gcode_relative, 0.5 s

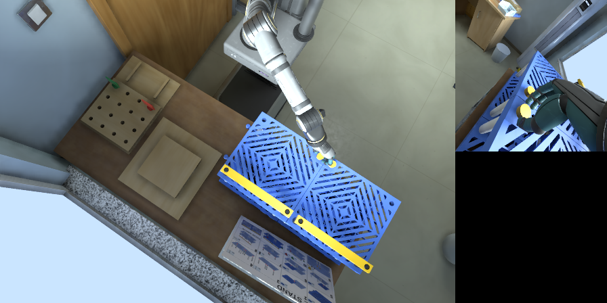R 393 481 233, 3 3 -100, 18 98 4, 28, tips 13 20 104, 18 61 105, 3 60 105. Base. Camera 760 329 1264, -18 -13 -98, -56 83 -1

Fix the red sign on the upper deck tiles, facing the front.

G91 G1 X-0.5 Y-0.1 Z27.8 A0.0 B0.0 C0.0 S35.9
M100 (thumb) -0.2 0.5 -0.1
